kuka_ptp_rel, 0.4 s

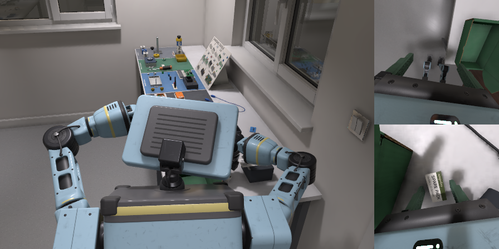R joints 127 45 -100 90 92 -70 -5, 605 -244 765, 13 15 -98, 76 -66 0, 62. L joints 146 25 -88 96 111 -98 73, 492 81 973, 0 0 -100, 0 -100 0, 110. Torso joints 277. Base. Camera -518 9 1746, 85 -6 -53, -6 -100 1

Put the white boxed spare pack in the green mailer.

R: PTP_REL {A1 -0.15, A2 -0.05, A3 0.01, A4 -0.09, A5 -0.09, A6 0.07, A7 0.01}
R: GRIP(32.2)
